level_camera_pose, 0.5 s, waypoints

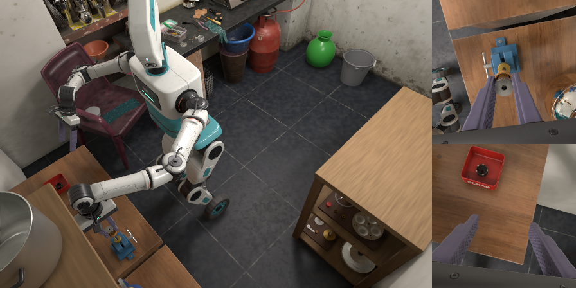R -756 1063 865, -30 89 -35, -76 0 65, 82. L -436 1016 417, 0 100 0, -76 0 -65, 26. Base. Camera 2040, -4 79 62, 100 5 0
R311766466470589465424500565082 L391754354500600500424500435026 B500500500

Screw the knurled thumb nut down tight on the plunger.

R311766466470589466424500565082 L391754354500600500411500546000
